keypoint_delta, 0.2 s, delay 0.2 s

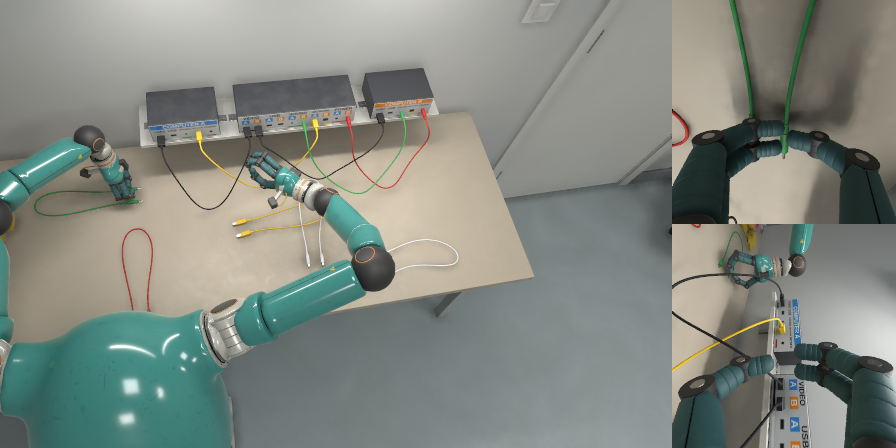R -118 1136 732, -88 6 47, -5 -100 5, 19, tips 0 -18 130, 12 18 131, -12 18 131. L -474 1334 751, 17 98 -5, -18 8 98, 2, tips 0 11 130, 12 -8 130, -12 -9 131. Base. Camera 1347, 9 89 45, 100 -10 0

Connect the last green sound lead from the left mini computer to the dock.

R438473473544553532529547543t500500500i500500500m500501500 L498475497501501497500501505t500486491i500511493m500513492 B500500500
